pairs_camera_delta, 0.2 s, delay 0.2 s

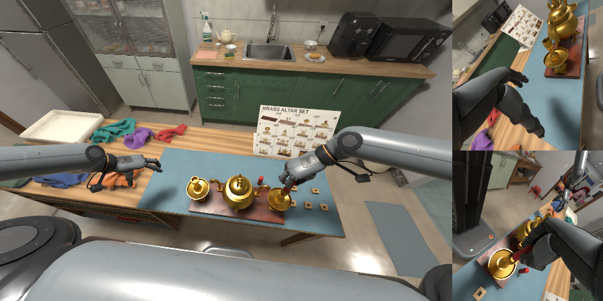R 232 115 529, 2 60 80, -99 11 -6, 14, tips 17 30 123, 25 59 125, 6 61 124, -14 43 56. L -333 104 621, 0 60 80, -79 49 -37, 96, tips 16 13 122, 29 -106 123, 6 -106 125, -13 -40 66. Base. Camera 772, 0 -60 -80

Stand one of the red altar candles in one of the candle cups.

R: position x=+0 y=+3 z=+4 rotation rx=+0.0 ry=+0.1 rz=-0.7 grip=-14 thumb thumb_x=+2 thumb_y=+11 thumb_z=-3 index index_x=+0 index_y=-6 index_z=-2 middle middle_x=+0 middle_y=-5 middle_z=-2 ring ring_x=+0 ring_y=+0 ring_z=+0 | L: position x=+0 y=+0 z=+0 thumb thumb_x=+0 thumb_y=+0 thumb_z=+0 index index_x=+0 index_y=+0 index_z=+0 middle middle_x=+0 middle_y=+0 middle_z=+0 ring ring_x=+0 ring_y=+0 ring_z=+0
